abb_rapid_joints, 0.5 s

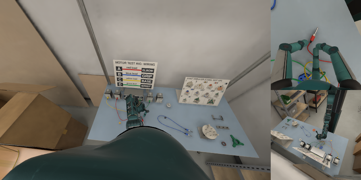R joints -24 22 56 -42 -94 -105, 409 60 60, -36 -22 -91, -55 84 2, 17, tips 0 -35 153, 7 4 153, -7 4 152. Torso joints 806. Base. Camera 101 21 912, 57 17 -81, 29 -96 0
MoveAbsJ [-24.4,22.0,56.3,-42.4,-94.3,-105.5], vmax, fine, tool0;
g_MoveTo 17.3;
Set_thumb [0.0,-34.6,152.7];
Set_index [7.3,4.2,152.6];
Set_middle [-6.8,3.9,152.1];
Set_torso [806.0];
Set_base [0.0,0.0,0.0];

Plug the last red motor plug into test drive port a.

MoveAbsJ [-24.2,21.3,48.5,-42.6,-87.2,-99.9], vmax, fine, tool0;
g_MoveTo 14.4;
Set_thumb [0.0,-34.0,152.5];
Set_index [5.1,3.1,151.6];
Set_middle [-5.4,3.1,151.3];
